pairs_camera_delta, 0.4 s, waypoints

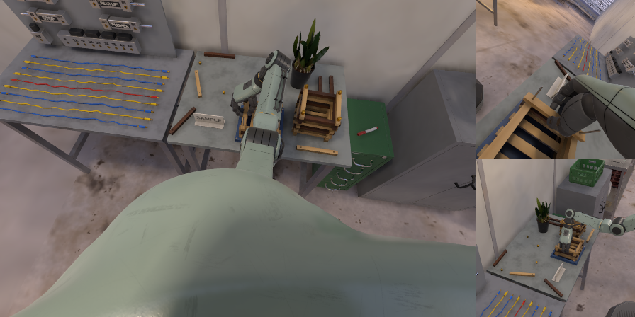R 33 -201 956, 9 47 88, -99 -5 13, 13, tips 21 42 148, 29 74 147, 5 73 145, -14 49 80. Base. Camera 878, 0 -44 -90

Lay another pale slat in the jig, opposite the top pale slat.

position x=-2 y=-4 z=-7 grip=+5 thumb thumb_x=+0 thumb_y=-4 thumb_z=+0 index index_x=+0 index_y=+3 index_z=+0 middle middle_x=+0 middle_y=+3 middle_z=+0 ring ring_x=+0 ring_y=-1 ring_z=+0 | base forward=-1 left=+0 turn_left=+0.0
